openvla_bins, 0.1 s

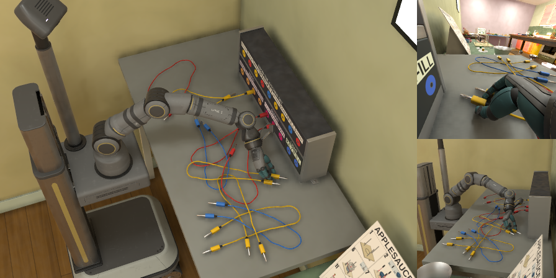R 228 127 1926, 62 62 49, -26 75 -61, 10, tips 13 24 105, 13 55 105, 6 37 63. Base. Camera 1580, -2 -64 -77

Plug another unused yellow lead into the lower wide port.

128 128 128 128 128 128 11 128 129 128 128 127 128 128 128 128 128 128 128
